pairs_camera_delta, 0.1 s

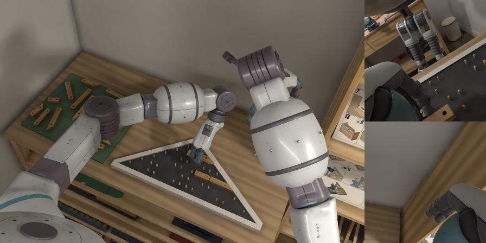R 238 -41 1104, -4 63 78, 78 -47 41, 119, tips 21 -14 152, 30 130 154, 6 130 155. L 68 129 1587, -5 63 77, 42 -69 59, 19, tips 21 -38 153, 34 -78 154, 9 -76 155. Base. Camera 1391, 3 -63 -78

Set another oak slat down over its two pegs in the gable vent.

R: position x=+0 y=+0 z=+0 | L: position x=+5 y=+1 z=-1 rotation rx=+0.1 ry=+0.8 rz=+0.2 grip=-15 thumb thumb_x=+0 thumb_y=-5 thumb_z=-1 index index_x=+0 index_y=+1 index_z=+0 middle middle_x=+0 middle_y=+3 middle_z=-1
